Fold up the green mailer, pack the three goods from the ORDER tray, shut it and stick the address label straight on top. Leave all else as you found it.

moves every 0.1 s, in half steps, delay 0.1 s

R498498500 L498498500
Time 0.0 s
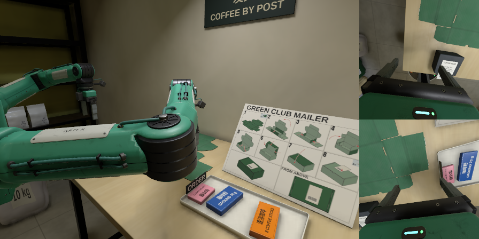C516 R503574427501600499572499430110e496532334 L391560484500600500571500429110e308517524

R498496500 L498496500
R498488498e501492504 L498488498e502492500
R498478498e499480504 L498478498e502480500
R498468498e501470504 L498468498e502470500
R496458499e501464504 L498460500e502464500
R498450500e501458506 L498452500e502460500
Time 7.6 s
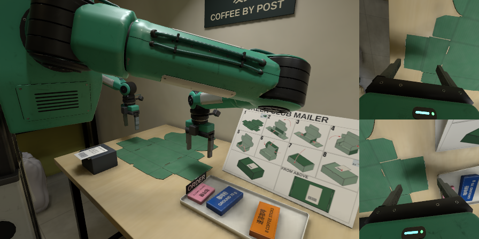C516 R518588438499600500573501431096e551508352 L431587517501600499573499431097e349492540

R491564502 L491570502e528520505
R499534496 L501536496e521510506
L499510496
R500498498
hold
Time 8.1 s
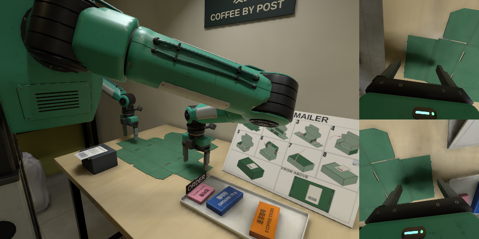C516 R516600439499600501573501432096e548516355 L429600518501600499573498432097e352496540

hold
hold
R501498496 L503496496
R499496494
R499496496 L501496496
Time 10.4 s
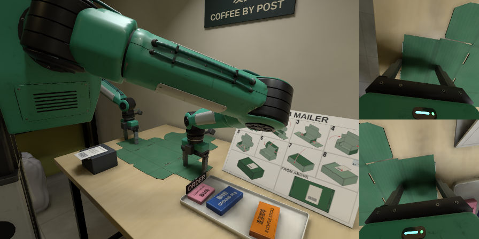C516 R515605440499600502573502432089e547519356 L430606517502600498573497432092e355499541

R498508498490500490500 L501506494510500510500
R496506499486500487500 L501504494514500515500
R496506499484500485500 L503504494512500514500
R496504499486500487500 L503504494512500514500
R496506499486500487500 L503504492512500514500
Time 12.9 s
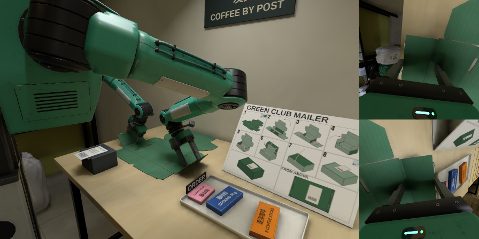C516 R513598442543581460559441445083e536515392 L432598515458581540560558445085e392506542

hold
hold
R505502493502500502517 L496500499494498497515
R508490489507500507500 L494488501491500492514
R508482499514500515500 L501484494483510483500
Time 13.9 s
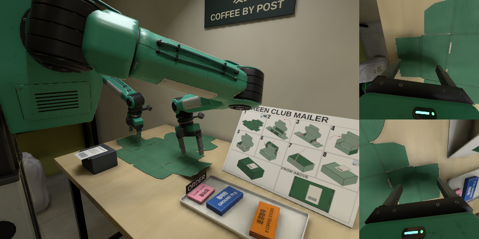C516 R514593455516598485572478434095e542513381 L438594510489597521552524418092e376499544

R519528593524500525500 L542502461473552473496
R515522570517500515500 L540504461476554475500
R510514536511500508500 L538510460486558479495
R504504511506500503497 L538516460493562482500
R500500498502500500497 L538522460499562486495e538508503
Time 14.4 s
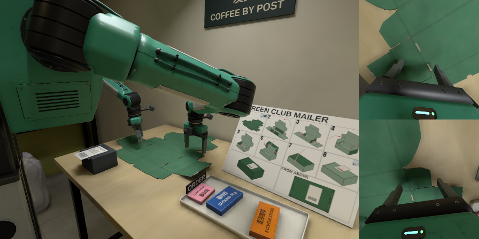C516 R518599474499600500573501432095e538519385 L449596500516599498505497400083e369498543

L537524464503560486500e546506503
L530528471502548488500
L520530479501534492500
L508530487501518496500
L501524494
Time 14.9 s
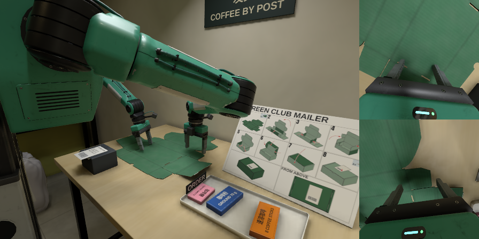C516 R518599474499600501573501432092e538520385 L457604492524597490462499408078e379501544

L499514496502500498497
L498512498502500500500
hold
hold
hold
hold
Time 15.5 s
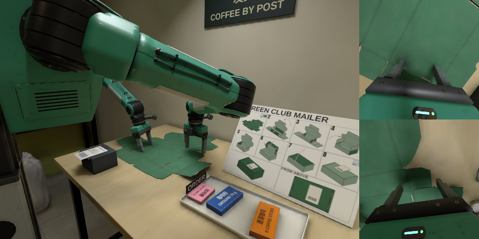C516 R517599474499600501573501432092e538520385 L457605492524597489461500408077e379502543

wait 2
R498518500
R496538501
R496538499e488516510
R500524500500500498496
R500512500
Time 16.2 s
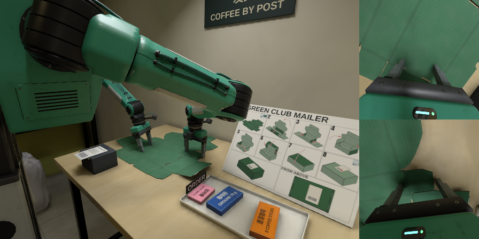C516 R517605474499600501573501432092e536522386 L457605492524597489461499408077e380502543

R502510498498500500496
R500512498
R500512498498502498496
R500514498
R500514498498502498496
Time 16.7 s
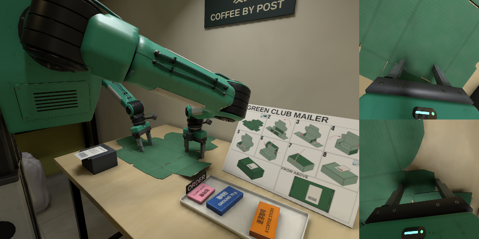C516 R516605475499600501574502432086e536523386 L457605492524597489461500408076e380502543

hold
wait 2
R500510500493502493505
R498506500488502488500
R498506502484502485500
R498506502484502485500
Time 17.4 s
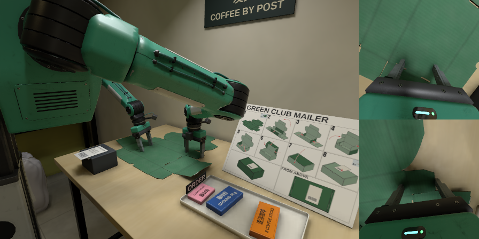C516 R516605475502600498574497432086e535522389 L456605492524597489461500408076e380502543

R498506502486502485500
R498506502486502485500
R498506502486502485500
R498504502486502485500
R498506502488502486500
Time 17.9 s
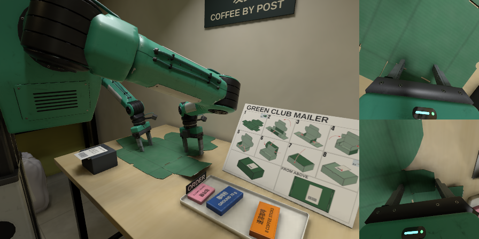C516 R516603475514598487572481434085e531519396 L456605492524597489461500408076e380502543

R498506502488500486505
R498506502488500486500
R498504502486500485500
R498506502488500486500e473496536
R498506502488500486505
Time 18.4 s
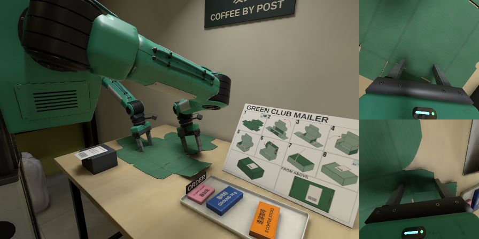C516 R516601476525594476569466436083e526518404 L456605492524597489461500408076e380502543

R498506502488500486500
R498506502490500488500
R498510502493500493505
R500512500
hold
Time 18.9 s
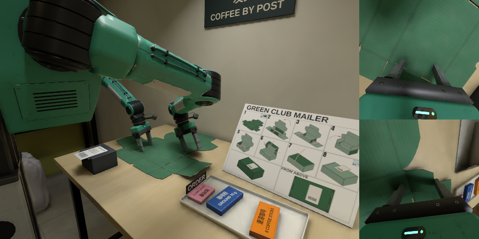C516 R515599476534588468565453440081e521516410 L456605492524597489461500408076e380502543

R500512500500500498500
hold
hold
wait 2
R505502495504500503516
R510494490509500508500
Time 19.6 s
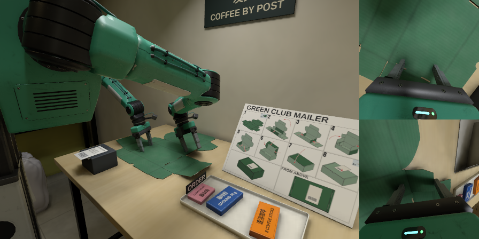C516 R515599476535588468565453440081e521516411 L456605492524597489461500408076e380502543

R508498491521500520500
R505504493533502533500
R506504491539502540500e562514406
R505504493541500542500e553520402
R503500494541500544500e541528402
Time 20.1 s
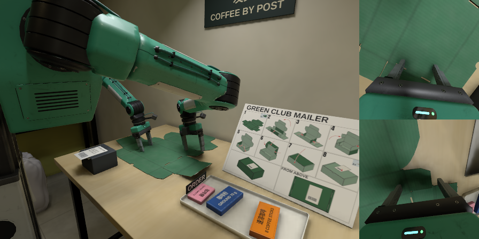C516 R517600474513598488572482433097e534517394 L456605492524597489461499408076e379502543

R503498494541500544500
R503496494541500542500
R502494498537500539500
R493492507524500525500
R481492517510500510500
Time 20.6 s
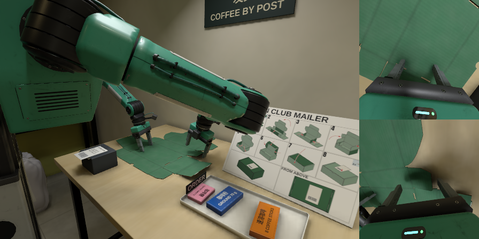C516 R518599474474593524569536437097e541527369 L456605492524597489461499408076e379502543

R471482525502500500500
R469474527495500495500
R459470535486500485500e493466572
R451474544478500476500
R446484551478500476500
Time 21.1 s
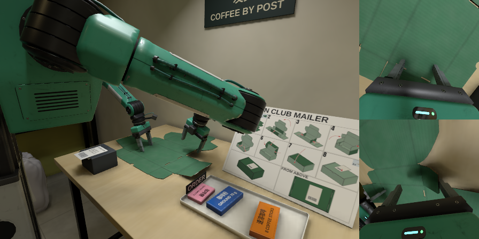C516 R511594480475594524569535436098e539525376 L456605492523597490461500408076e379502543

R443500555483500483500
R444518551492500490500
R449534543
R466544530
R480544519
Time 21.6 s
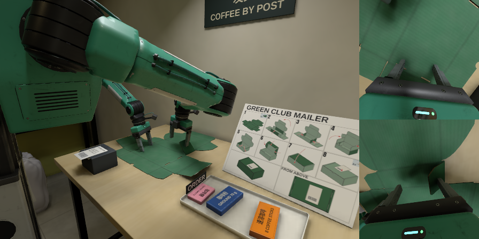C516 R496596493488599511572517433098e528523399 L456605492524597489461499408076e380502543

R491528506e483512513
Re495500507
hold
R498504500
hold
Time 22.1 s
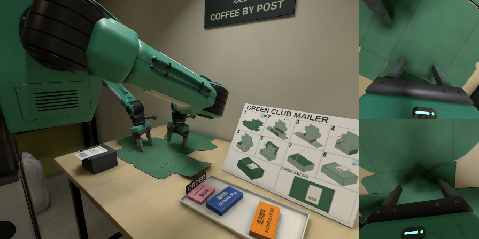C516 R494601496489599511573516433098e524525402 L456605492524597489461500408076e380502543

hold
R497478493493500493500
R493454484484496485500
R485450471487482483500
R476468455490466488500
R468488443493452493500e518482489
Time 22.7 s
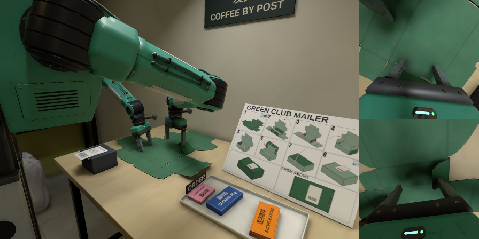C516 R492595493498600503577504437097e525519405 L456605492524597489461499408076e380502543

R463502438498442498500e522488482
R461508436500438500500e523494474
R459508435500436502500e518496479
R459508435498438500500
R459508437498438500500
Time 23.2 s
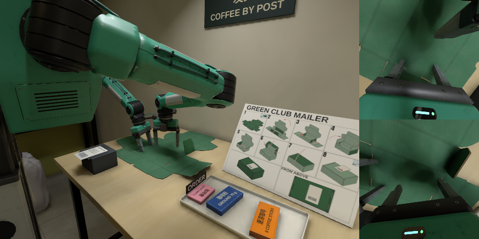C516 R482594477501600501599499485097e530516400 L456605492524597489461499408076e380502543

R459510437498436500500
R459510435500436502500
R461510436500438502500e510492490
R461508436498440500500e507488497
R460508440500440500500e504488501
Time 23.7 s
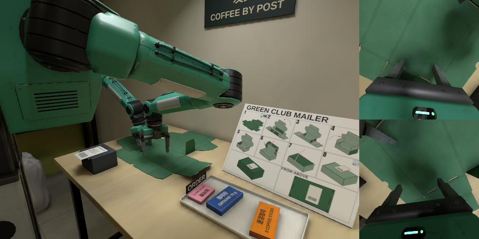C516 R471597460501600501590499543097e534515396 L456605492524597489461499408076e380502543

R465508447500446500500
R480504466498468500500
hold
hold
hold
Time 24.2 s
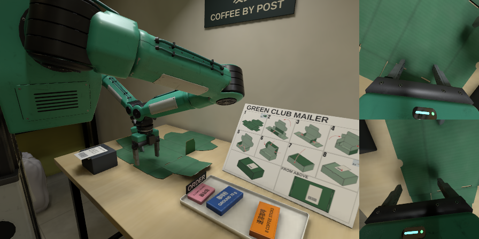C516 R464599449501600500568499573097e534513396 L456605492524597489461499408076e380502543

hold
R500520498
R500538498
R500538498
R502526498502498500496
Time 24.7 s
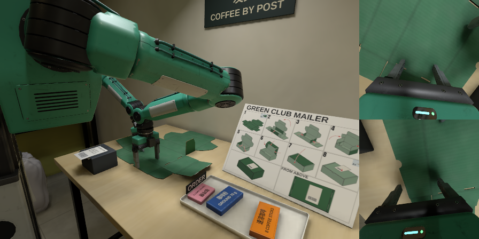C516 R464603449501600500568499573097e534515396 L456605492524597489461499408076e380502543

R502514498
R498512498498500502496
R500512498
R500512498497500504496
R500514498
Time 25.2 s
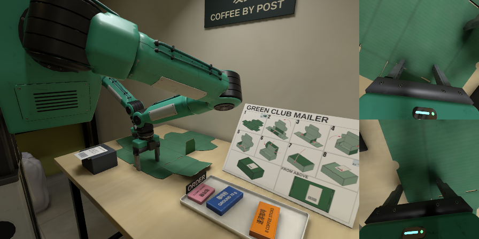C516 R465605450502600502568497574093e533517396 L456605492524597489461500408076e380502543

R500514500
hold
R500514500498500502505
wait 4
R502512500493500507500
R502508500488500512500
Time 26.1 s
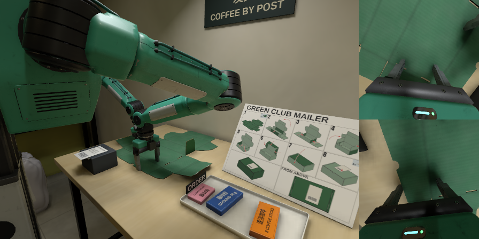C516 R465605450502600502568497574093e533517396 L456605492524597489461500408076e380502543

R502506500487500514500
R502506500490500512500
R502506500490500510500
R502506500488500512500
R502506502488500512500
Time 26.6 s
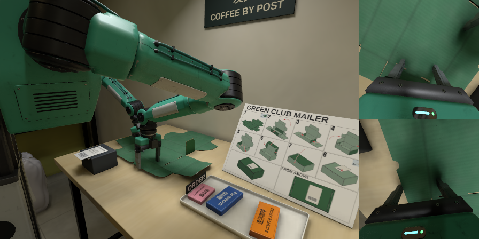C516 R465604450495600494568507573092e534517395 L456605492524597489461500408076e380502543

R502506502490500510500
R502506502490500510500
R502504502488500512500
R502504502488500512500
R502506502490500512500e496508501
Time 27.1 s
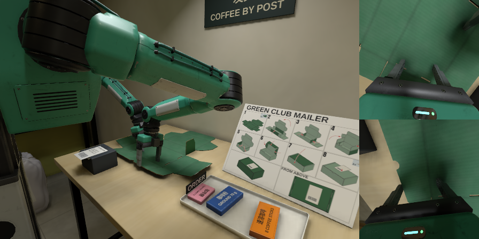C516 R465603450488598486567518572092e534517395 L456605492524597489461500408076e380502543

R502506502490500512505
R502504502490500512500
R502504502490500512500
R502506502490500510500
R502506502490500510500
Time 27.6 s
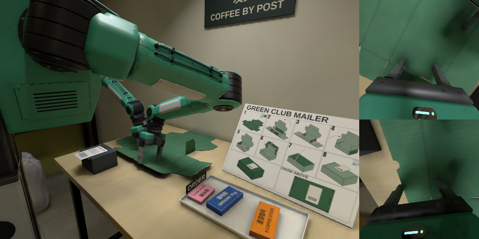C516 R465601450481596479565529571091e533517395 L456605492524597489461500408076e380502543

R502506502490500512500
R502506502490502512505
R502506502490502510500
hold
hold
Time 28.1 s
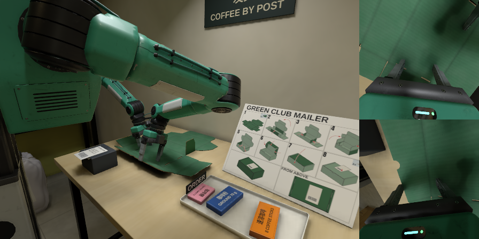C516 R466600450475592471562538568090e533519395 L456605492524597489461500408076e380502543

hold
R500510500497500504505
hold
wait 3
R497500495500500500512
R491494492505500495500
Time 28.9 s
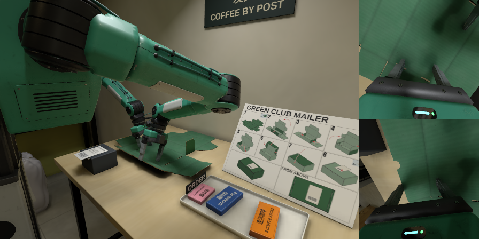C516 R466600451474592471562539568089e532519395 L456605492524597489461500408076e380502543

R492496490517500485500
R494502491532500471500e512470500
R494502491539500467500e507468507
R493500493539500465500
R497498493537500464500
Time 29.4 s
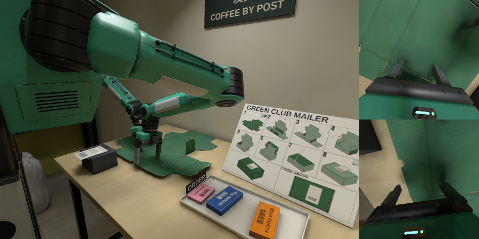C516 R464600449492599491567512573101e534513396 L456605492524597489461499408076e379502543

R497498493537498464500
R499496496539498463500
R498492498537500466500
R507492507524500478500
R517492517510500492500
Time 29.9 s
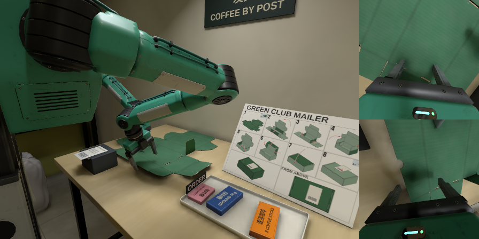C516 R463599448525593527563464569101e530513401 L456605492524597489461499408076e380502543

R524484523
R526474525498500502500
R532468534490500508500e520456493
R539468542483502517500
R545478545478502522500
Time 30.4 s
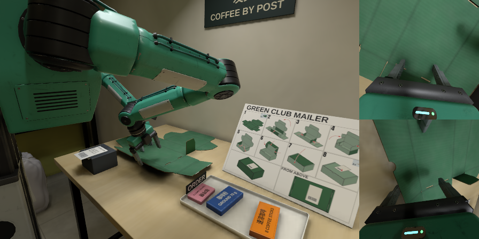C516 R468594453525593527562463569103e533508401 L457605492524597490461500408075e380502543

R543494545475502524500
R535508539473502527500
R529516530474500528500
R517512517485500517500
hold
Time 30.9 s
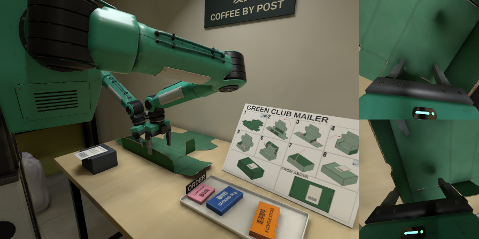C516 R477593463502600502567497574102e536504398 L457605492524597489461500408075e380502543

hold
R500500500
hold
R500502498500502500474
R494508491
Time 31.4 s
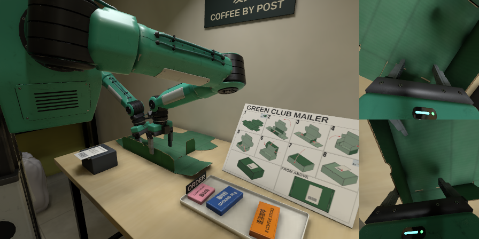C516 R478593464500600500567500574102e535505398 L457605492524597489461500408075e380502543

R485516481500500500460
R484522479502500498474
R484526479502500498467
R482526478e496512501
R484526479500502498475 L498506498502500500481
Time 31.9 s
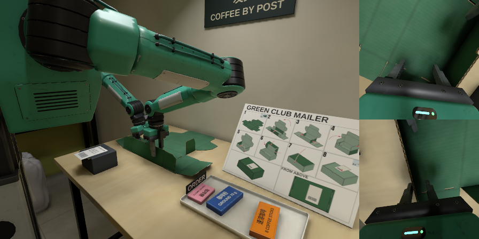C516 R473598459500600500567500574027e535508397 L457605492524597489461500408075e380502543

R485528481 L496480499
R490532486500500498489 L491448502500496502460
R496532491 L482422501496480511476
R499534494 L464420497492464523482e475456505
L454438496486454530500e484466501
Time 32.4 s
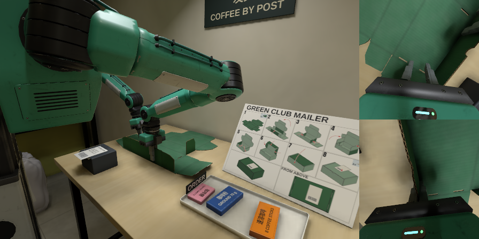C516 R470602456501600500567499574003e534510398 L453593492519598490470496405023e375497544

R501524494 L450456493485448536491e486478501
L449466491485444538500e490484500
L448470486485442536493
L444478484489440535500
L440486483492438531500
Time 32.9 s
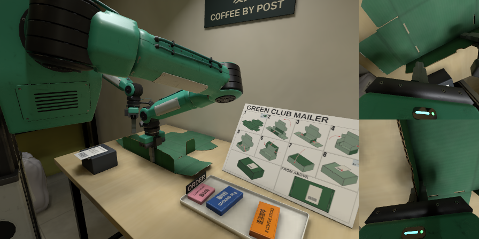C516 R470603456501600501567499574003e534511398 L439582491495598480525482405000e370491544

L439496480497438528500
L439508478502440523500
L454536483509452508500
L473560493513466494500e477518494
L497564508515482483500e482516497
